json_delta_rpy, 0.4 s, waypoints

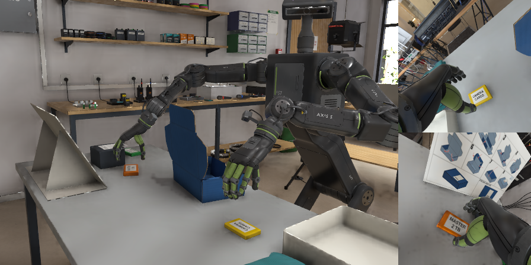R 665 -246 842, 1 2 -100, 96 -28 0, 79, tips 15 0 124, 21 94 126, 4 94 125, -12 94 121, -28 95 107. L 542 347 895, 0 -1 -100, -99 -14 0, 75, tips 15 -2 125, 21 -92 126, 4 -92 125, -13 -92 121, -27 -91 108. Base. Camera 1013 1016 1202, -45 -87 -20, -89 46 1

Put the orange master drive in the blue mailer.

{"right": {"position": {"x": 0.0, "y": -0.2, "z": -45.0}, "rotation": {"roll": 0.0, "pitch": -0.2, "yaw": 0.0}, "grip": 0.72, "thumb": {"thumb_x": 0.0, "thumb_y": 5.0, "thumb_z": 0.0}, "index": {"index_x": 0.0, "index_y": -4.0, "index_z": 0.0}, "middle": {"middle_x": 0.0, "middle_y": -5.0, "middle_z": 0.0}, "ring": {"ring_x": 0.0, "ring_y": -6.0, "ring_z": 0.0}, "little": {"little_x": 0.0, "little_y": -4.0, "little_z": 2.0}}, "left": {"position": {"x": -0.1, "y": 0.0, "z": 0.2}, "grip": 0.78, "thumb": {"thumb_x": 0.1, "thumb_y": -0.1, "thumb_z": 0.0}, "index": {"index_x": 0.2, "index_y": -0.2, "index_z": -0.4}, "ring": {"ring_x": 0.0, "ring_y": -0.2, "ring_z": 0.0}, "little": {"little_x": -0.7, "little_y": -2.9, "little_z": -1.2}}, "base": {"forward": 0.0, "left": -0.1, "turn_left": 0.0}}
